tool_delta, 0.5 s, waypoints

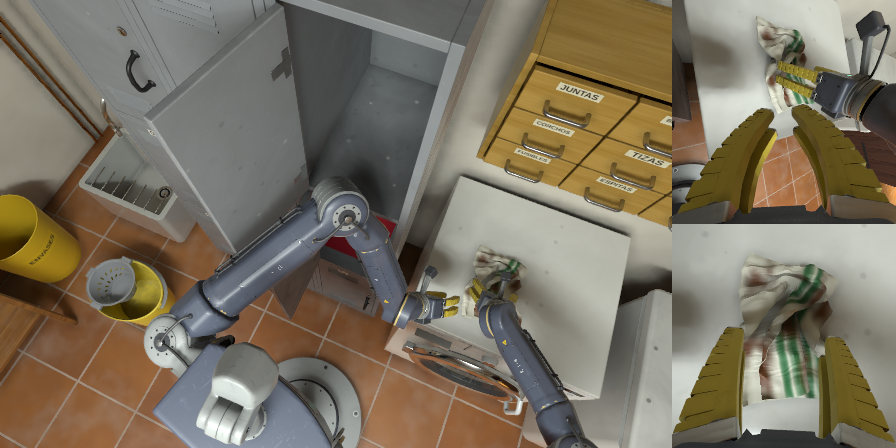R 468 1333 338, 26 82 51, 91 -3 -41, 94. L 309 1247 290, 70 68 22, 70 -59 -39, 22. Camera 2229, -1 92 39, 100 1 0

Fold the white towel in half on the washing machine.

R493494475500500500430 L500500500499500499499
